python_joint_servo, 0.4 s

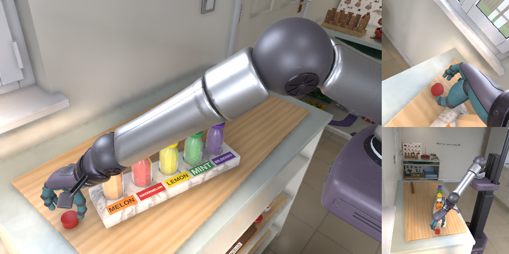R joints -59 69 -21 67 -4 11 38, 563 488 904, 4 4 -100, 92 38 5, 55, tips 15 12 125, 23 82 125, 6 82 125, -10 40 66, -21 39 59. Torso joints 791. Base. Camera 86 649 1491, 51 -62 -60, -73 -68 7
arm.servo_j([-1.022, 1.196, -0.372, 1.168, -0.063, 0.186, 0.671])
arm.gripper.move(0.055)
arm.move_thumb(0.015, 0.012, 0.125)
arm.move_index(0.023, 0.082, 0.125)
arm.move_middle(0.006, 0.082, 0.125)
arm.move_ring(-0.010, 0.040, 0.066)
arm.move_little(-0.021, 0.039, 0.059)
torso.move(0.791)
base.move(0.000, 0.000, 0.000)

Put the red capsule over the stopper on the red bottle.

arm.servo_j([-1.010, 1.219, -0.358, 1.123, -0.066, 0.244, 0.659])
arm.gripper.move(0.047)
arm.move_thumb(0.015, 0.016, 0.125)
arm.move_index(0.023, 0.077, 0.125)
arm.move_middle(0.006, 0.077, 0.125)
